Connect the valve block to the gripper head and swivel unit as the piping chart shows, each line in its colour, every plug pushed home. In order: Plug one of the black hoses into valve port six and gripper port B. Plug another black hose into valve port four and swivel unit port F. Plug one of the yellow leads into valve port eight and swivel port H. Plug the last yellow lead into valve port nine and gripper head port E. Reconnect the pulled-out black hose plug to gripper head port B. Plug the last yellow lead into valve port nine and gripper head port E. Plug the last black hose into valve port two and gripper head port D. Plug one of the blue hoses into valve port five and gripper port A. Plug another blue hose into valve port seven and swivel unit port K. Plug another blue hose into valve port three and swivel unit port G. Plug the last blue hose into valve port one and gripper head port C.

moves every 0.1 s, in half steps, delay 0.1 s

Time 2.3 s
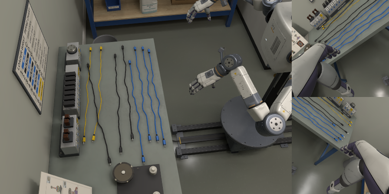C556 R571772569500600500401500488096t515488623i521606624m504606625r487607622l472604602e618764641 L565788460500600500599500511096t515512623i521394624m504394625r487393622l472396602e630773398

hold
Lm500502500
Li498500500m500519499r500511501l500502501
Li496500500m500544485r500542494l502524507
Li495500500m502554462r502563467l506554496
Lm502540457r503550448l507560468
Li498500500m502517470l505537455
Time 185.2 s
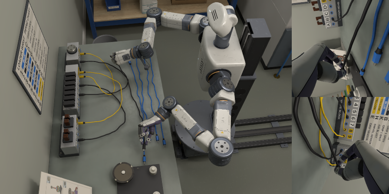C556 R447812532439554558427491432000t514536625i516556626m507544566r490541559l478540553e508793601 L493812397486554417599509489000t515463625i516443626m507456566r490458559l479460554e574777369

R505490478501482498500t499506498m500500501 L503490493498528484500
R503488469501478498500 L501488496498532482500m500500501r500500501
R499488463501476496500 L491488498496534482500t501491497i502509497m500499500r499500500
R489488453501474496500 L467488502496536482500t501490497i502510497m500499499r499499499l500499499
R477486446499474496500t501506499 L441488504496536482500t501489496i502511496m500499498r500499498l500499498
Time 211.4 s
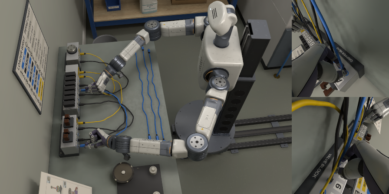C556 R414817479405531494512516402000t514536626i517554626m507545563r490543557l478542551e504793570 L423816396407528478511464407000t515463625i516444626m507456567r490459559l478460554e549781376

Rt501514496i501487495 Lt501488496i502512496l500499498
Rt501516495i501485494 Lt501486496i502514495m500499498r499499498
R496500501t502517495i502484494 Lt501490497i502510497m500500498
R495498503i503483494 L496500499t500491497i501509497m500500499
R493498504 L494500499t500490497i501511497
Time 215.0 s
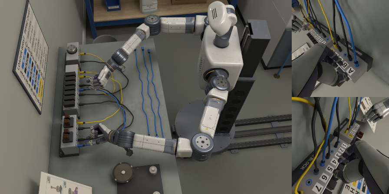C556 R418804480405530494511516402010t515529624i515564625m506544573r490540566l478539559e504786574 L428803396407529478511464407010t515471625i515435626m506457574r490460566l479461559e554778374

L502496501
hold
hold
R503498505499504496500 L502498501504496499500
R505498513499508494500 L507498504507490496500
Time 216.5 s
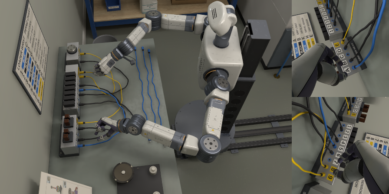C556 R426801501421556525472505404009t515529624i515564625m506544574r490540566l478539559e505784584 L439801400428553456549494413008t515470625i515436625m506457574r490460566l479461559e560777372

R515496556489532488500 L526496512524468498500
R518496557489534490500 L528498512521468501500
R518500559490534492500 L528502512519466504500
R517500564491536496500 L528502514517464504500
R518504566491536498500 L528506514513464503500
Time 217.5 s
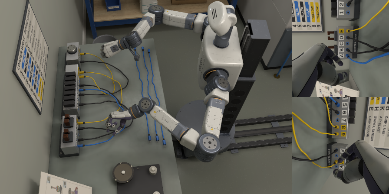C556 R436802535451567555422494438009t515529624i515564625m506544574r490540566l478539559e509786598 L455802406459563435590517460008t515470625i515436625m506457574r490460566l479461559e559776373

R519508561505536505500e505494513 L524508515494462499500
R517506562508536506500 L524508515493460497500
R516508558510536506500 L524508515490462494500
R516508558512536505500 L522508513490462492500
R516508558512534505500 L519508512489464490500
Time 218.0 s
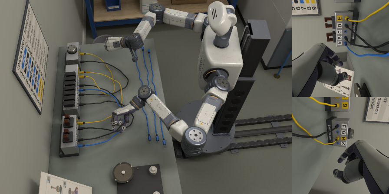C556 R441803551468561572407492465009t515529624i515564625m506544574r490540566l478539559e511786601 L462803409484559421599515491008t515470625i515436625m506457574r490460566l479461559e545772378

R514506552511532504500 L519508512489466490500e441480539
R512504540509524502500 L515506511492474492500
R508504525506516501500 L510502508495482495500
R503502514504508501500
R501500504
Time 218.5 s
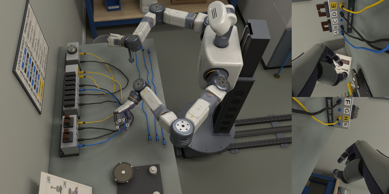C556 R445805562483555582401491485009t515529624i515564625m506544574r490540566l478539559e511786601 L467804411506554416599509514008t515470625i515436625m506457574r490460566l479461559e533768386

hold
hold
B499500500
B491499500
B476496500
B461493500
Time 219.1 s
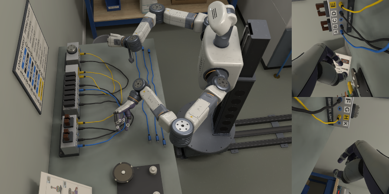C556 R446805562483554582401491486009t515529624i515564625m506544574r490540566l478539559e512786601 L467805411507554416599509514008t515470625i515436625m506457574r490460566l479461559e534768387

L511494502 B450491500
B446490500
B448491500
B458493500
B472495500
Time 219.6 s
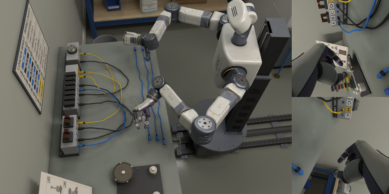C556 R471804565483554582401491486009t515529624i515564625m506544574r490540566l478539559e536786604 L493804414507554416599509514008t515470625i515436625m506457574r490460566l479461559e558768390

B488498500
hold
hold
hold
hold
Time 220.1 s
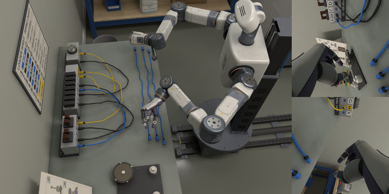C556 R477805566483554582401491486009t515529624i515564625m506544574r490540566l478539559e544786605 L499805415507554416599509514008t515470625i515436625m506457574r490460566l479461559e565768390

hold
hold
hold
hold
R500502500i500501500 L500502500t500501500
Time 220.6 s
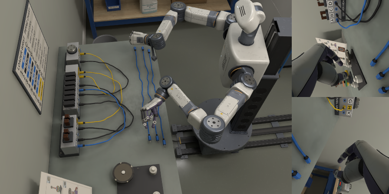C556 R478805566483554582401491486009t515529624i515564625m506544574r490540566l478539559e544786605 L499804415507554416599509514008t515470625i515436625m506457574r490460566l479461559e565768390

R500518498 L500518502
R500538498 L499538502
R497562497 L497562503
R497578497 L495578503
R497580497 L497582503
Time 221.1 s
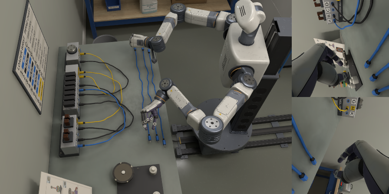C556 R478812566483554582401491486010t515529624i516565625m506544574r490540566l478539559e544790605 L499811416507554416599509514009t515471625i515436625m506457574r490460566l479461559e564771391

R499574496e503532495 L499574502e484522510
R500556498 L500556502
R500540500 L500538502
R500526500 L500524500
R500516500 L500514500
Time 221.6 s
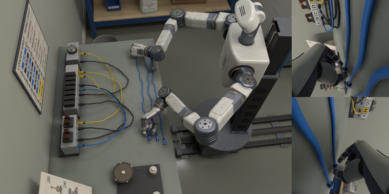C556 R477828565483554582401491486010t515529624i516565625m506544574r490540566l478539559e545798604 L499828416507554416599509514009t515471625i515436625m506457574r490460566l479461559e561777393

L500510500
Rt504499500 Lt504501500
hold
Rt506498500 Lt506502500i500499500
Rt505503501i500496500 Lt505496500i500504500
Rt504503501 Lt504496501
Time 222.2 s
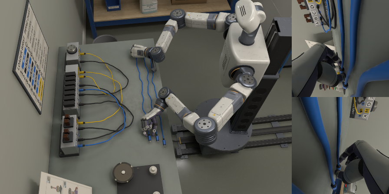C556 R477830565483554582401491486009t512530623i516564625m506544574r490540566l478539559e545799603 L499830416507554416599509514008t511470624i515436625m506457574r490460566l479461559e560777393

Ri500496500 Li501505500
R498506500t503505500i500496500 Lt504495501i501506500
Rt503506500i500496500 Lt504493500i501507500
Ri501495500 Lt504492499i501508499
Rt503506500i501494500 Lt503492499i501510499
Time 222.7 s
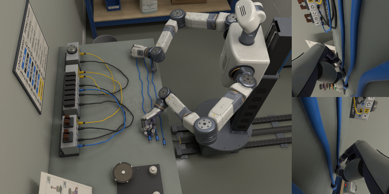C556 R477830565483554582402491486003t512534625i515560626m506544574r490540566l478539559e545799603 L499829417506554416599510514001t512465625i515440627m506457574r490460566l479461559e560777393

Rt503502500i501496500 Lt503496499i501508498
Rt503506498i501493497 Lt503493498i502512496m500500498r500499498l500500499
Rt504508497i502491496m500500497r500500498l501500498 Lt503491497i502512495m500500497r500500497l501500497
Rr500500497 Lt504486496i503514495m500500497r500500497
Rt503507498i502489497m500500497r500500497l501500497 Lt504485496i503515495m500500497r500500497l501499497
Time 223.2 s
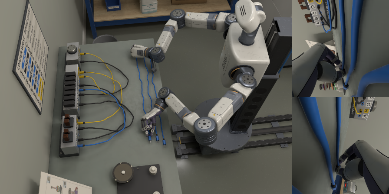C556 R477829565483554582402490486000t513538624i516558626m506544572r490540565l479539558e545799603 L498829417506554416599510514000t512463625i516443627m506457572r490460564l479461558e560777393

Rt503508498m500500497r500500497 Li503517494m500500497r500500497
Rt502509498i502488497m500500497r500500497l500500498 Lt503486496m500500497r500500497l500500498
Rt502510497i502487495m500500497r500500497l500500498 Lm500500497r500500497l500500498
hold
R499504502t502511497i502486495m500500497r500501497l501501498 L499504496m500500497r500499497l500499498
R500500502 L499502496
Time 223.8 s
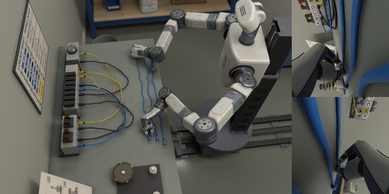C556 R477829565482554582402490485000t513538624i516558626m506544568r490540560l479539554e545799603 L499829417506554416599510514000t513461625i516443627m506456567r490460559l479460554e560777393

R500494502 L501496498m500500497l500499498
R500488502m500500497r500501498l500501498 L501488498
R500478500500494500500t502508497i501491497 L502478500500506498500t503487496i502515495m500499498r500499499l500499499
R501472498500488500500t502506498i501494498m500500499r500502499 L502472501500514500500t502491497i501511496
R503468495500480500500m500500502r500501501l500500501 L503468505500522500500i501510497m500499501r500499500l500500501
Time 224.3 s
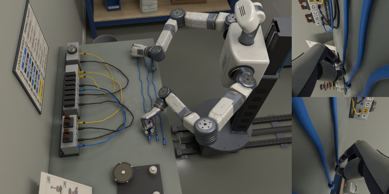C556 R477827565482554582402491484000t513537625i516557626m507544564r490541557l479541552e545798604 L499827416506554416599509512000t513462625i516443627m506456563r490459557l478459551e561776392

R505464495500476500500l500500502 L504464507500528500500t502491497m500500502r500499502
R504462493500472500500m500500502r499500502 L504462507500532500500m500501503l501501502
R505462495500472500500e515470536 L504462507500534500500t502491498
R505464495500472500500e517472537 L504464507500532500500e552490469
R505466495500474500500 L503466505500530500500r500501501e548494476
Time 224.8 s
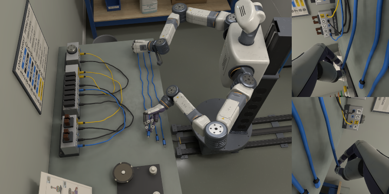C556 R477818563465554576407491464000t513537624i516557626m507544566r490542559l478541553e548792612 L499818418485554417599509488000t514463625i516443627m506456566r490458559l479459553e571774385

R503474495500478500500 L501472504500522500500e539496481
R501482498500486500500 L501482504500516500500
Lm500500501
Rt500506498m500500501
hold
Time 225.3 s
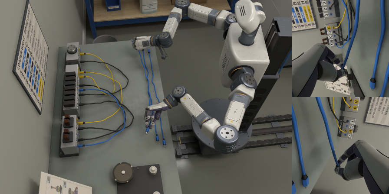C556 R478812562453554570414491449000t514537624i516557626m507544566r490542559l478541553e551789618 L499812420470554421595509470000t514463625i516443627m506456566r490459559l479459553e580773381

hold
hold
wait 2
L498500499
hold
hold
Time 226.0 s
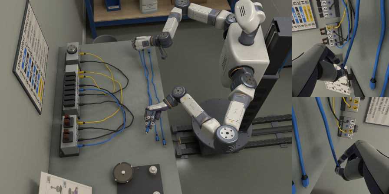C556 R478812562453554570414491450000t513537624i516557626m507544567r490542559l478541553e551789618 L498812419471554421595509470000t514463625i516443627m506456567r490459559l479459553e580773381

hold
B504500500
B516502500
B532506500
B546509500
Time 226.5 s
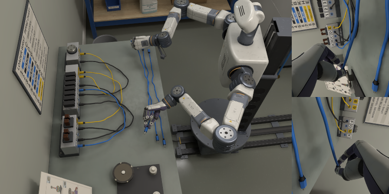C556 R475812562453554570414490449000t513537624i516557626m507544567r490542559l478541553e549789618 L495811419470554421595509470000t514463625i516443627m506456567r490459559l479459553e577773381

B554509500
B555509500
B548509500
B536507500
B519503500
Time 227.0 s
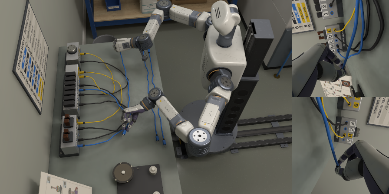C556 R447813559453554570414491450000t513537624i516557626m507544567r490542559l478541553e523789615 L468812416471554421595508470000t514463625i516443627m506456567r490459559l479459553e552773378

hold
hold
hold
R500500498
hold
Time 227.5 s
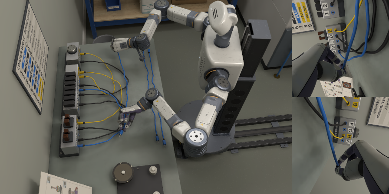C556 R446812558453554570414491450000t513537624i516557626m507544567r490542559l478541553e518789614 L466812416470554421595509470000t514463625i516443627m506456567r490459559l479459553e547773377

hold
hold
L502500500
hold
hold
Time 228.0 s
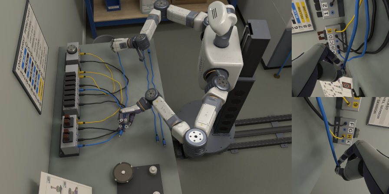C556 R445812558453554570414491450000t513537624i516557626m507544567r490542559l478541553e518789614 L466812416471554421595509470000t514463625i516443627m506456567r490459559l479459553e547773377

hold
hold
hold
hold
hold
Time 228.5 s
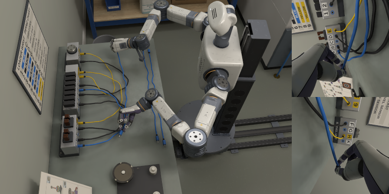C556 R445812558453554570414491450000t513537624i516557626m507544567r490542559l478541553e518789614 L466812416471554421595509470000t514463625i516443627m506456567r490459559l479459553e547773377

R493498506500494500500 L491498506500506498500
R484496512501488498500 L483494516500512498500
R472492521503480495500 L470490530499520496500
R463488527503474493500 L458488541499526494500
R458488531502468491500t500507498i501493498 L448486551498532492500
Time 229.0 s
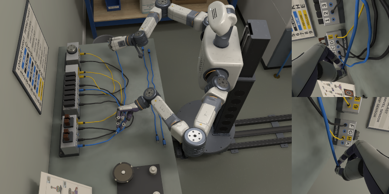C556 R441811561448554566420494441000t513537624i516557626m507544567r490542559l478541553e521788617 L461811420464554424592506461000t514463625i516443627m506456567r490459559l479459553e546773378

R455488527502464491500t500508498i502492498m500500499 L446486560500536492500
R454486521504462493500t500509497i502491497m500500498r500500499l500500499 L446486566498536492500t501489496i502512496m500500499r499499499
R457484516504464493500t501510497i502489496m500500497r500501498 L445486571498536492500t501488496i502513496m500499498l500500499e461476528
R458486512503464493500t501511497i501488496l500500498 L444486577498536492500t502489496i502512496r500499498e456474533
R460488505503464493500t502512496i501488495r500501498 L447488580498536492500t502488497i502513496m500499498e457476535
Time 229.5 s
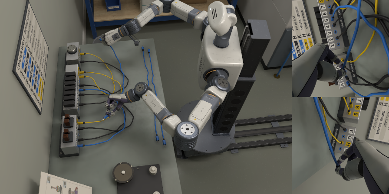C556 R429808566434556550441502419000t512538624i517556626m507544564r490543558l478541552e526784625 L446807437447556437576499435000t514462625i516443627m506456566r490458559l479459553e538769383

R463490501504464493500t504512496m500501499 L450492584498536492500t502487496i502514495m500500498r500499498l500499499e454480540
R466494496505464495500l500501499 L453494587498534492500t502485496i502515495l500499499e454480542
R470496493503466495500i502488496 L455496589499534494500t503484495i503516494l500499499e453482546
R471498490503468495500 L456498593497534495500m500500499r500500499
R474498488505468495500 L458500592497532495500i503517494
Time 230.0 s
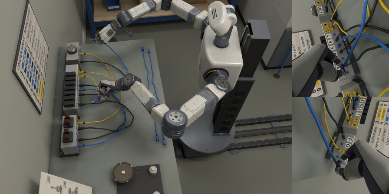C556 R420806564425559529469507405000t513538624i516557626m507545563r490543556l478542551e526779624 L433806460434559454552492415000t514462625i516444627m506455564r490457557l478458551e525763394

R476502485505468495500t503510497i502489496 L462500591499532494500
R477500483505468495500i502490497 L464500593499532494500
R479500482505470497500t503506499i501494498l501499501 L466500592497530495500e459488563
R481502480503470497500m500499502r500499502l501499502 L466502590497528497500e460490567
R482508484503474497500 L467504580497526497500e466494564
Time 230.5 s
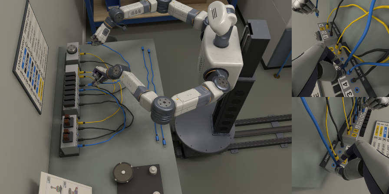C556 R414806560422561511496512401000t514537625i516557626m507545563r490543556l478542551e521780618 L423806485427561471527487404000t514462625i516444627m506455563r490457556l478458551e513760409

R480516486503480497500m500499503r500499502l501499502 L471516558497520497500e471504552
R479520489504488499500 L473522533498512499500
R482522492 L478522513
R487518497 L486518503t502488496i502513496
R494510499502500501500 L494508499500500500500t501491497i501510497m500500501r500500501
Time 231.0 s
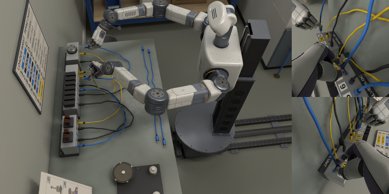C556 R409811556422562502509515401000t514537625i516557626m507544566r490542559l479540553e516784611 L416810496425562479515485402000t514462625i516444627m506455563r490457556l478458551e507761421

Lm500500502r500501502l501501501
Lm500501503l501501502
Lr500501502
L500502500
R498506500500500498500 L498508500
R496512499e494498493 L495516503
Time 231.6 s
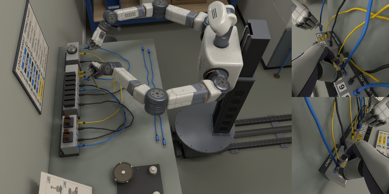C556 R408811556421562503509516402000t514537625i516557626m507544567r490542559l479540553e515785610 L415811496425562479515485402000t514463625i516444627m506456566r490458559l479459553e506762422

R493520496 L493522504499502502500
R490520494 L490522502
R491516496 L490516500
R489506498 L489506498
R492502502 L493502497
